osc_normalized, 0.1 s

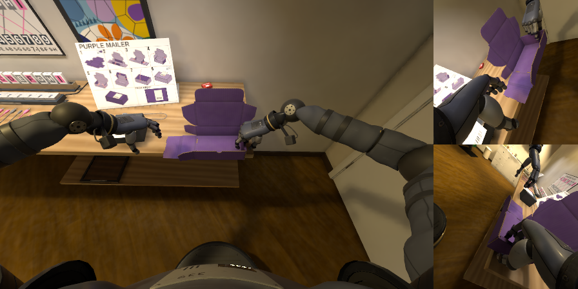R 516 -112 844, 2 11 -99, 4 99 11, 19, tips 15 24 124, 16 72 125, 6 43 69, -10 42 60, -22 41 54. L 481 242 918, 5 -5 -100, -75 66 -7, 75, tips 15 -1 125, 20 -92 126, 4 -92 126, -13 -93 122, -28 -94 107. Base. Head 0 52. Camera 126 0 1362, 62 0 -79, 0 -100 0

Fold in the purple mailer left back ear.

[0.013, 0.022, 0.061, -0.025, 0.004, 0.012, 0.58, 0.000, 0.000, 0.000, 0.000, 0.000, 0.000, 0.005, -0.001, 0.011, 0.003, -0.005, 0.012, 0.000, 0.003, 0.008, 0.000, 0.000, 0.000, 0.000, 0.000, 0.000, -0.58, 0.000, 0.000, 0.000, 0.000, 0.000, 0.000, 0.000, 0.000, 0.000, 0.000, 0.000, 0.000, 0.000, 0.000, 0.000, 0.000, 0.000, 0.000, 0.000, 0.000]
